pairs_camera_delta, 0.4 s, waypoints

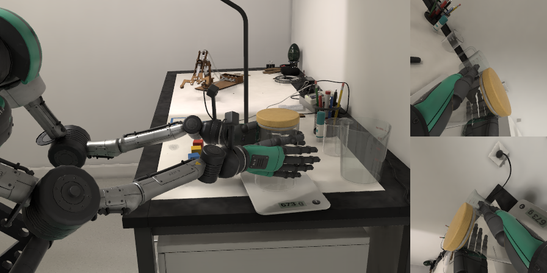R 168 8 1031, 30 -34 89, 94 29 -20, 28, tips 56 104 74, 27 141 100, 5 153 102, -17 145 98, -39 124 84. L 175 11 1004, 61 26 -75, -78 2 -62, 29, tips 57 -103 74, 27 -143 97, 4 -151 105, -18 -145 97, -38 -121 86. Camera 503, -4 -94 -35

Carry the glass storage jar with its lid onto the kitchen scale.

R: position x=+0 y=-1 z=+0 grip=+1 thumb thumb_x=-3 thumb_y=+0 thumb_z=+3 index index_x=+0 index_y=+2 index_z=-3 ring ring_x=+0 ring_y=-1 ring_z=+0 little little_x=-1 little_y=+0 little_z=+0 | L: position x=+0 y=-1 z=+0 grip=+1 thumb thumb_x=+1 thumb_y=+1 thumb_z=+1 index index_x=+0 index_y=+0 index_z=+0 middle middle_x=+0 middle_y=-3 middle_z=-5 ring ring_x=+0 ring_y=+1 ring_z=+0 little little_x=-2 little_y=+0 little_z=+0
